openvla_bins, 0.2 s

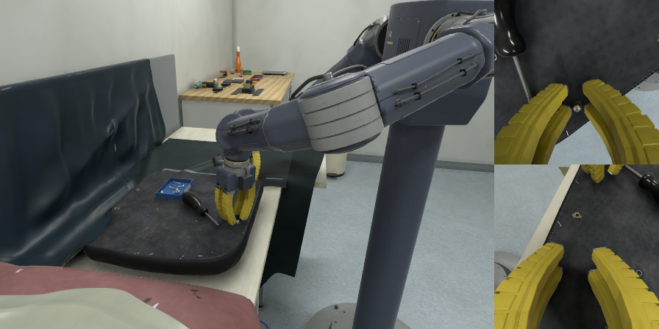R -7 57 1061, 1 89 -46, -100 -2 -5, 31. L -34 144 890, -5 91 42, 76 -24 60, 15. Camera 563, 1 -92 -39

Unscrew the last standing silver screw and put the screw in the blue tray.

128 128 128 128 128 128 69 133 127 131 126 211 162 32
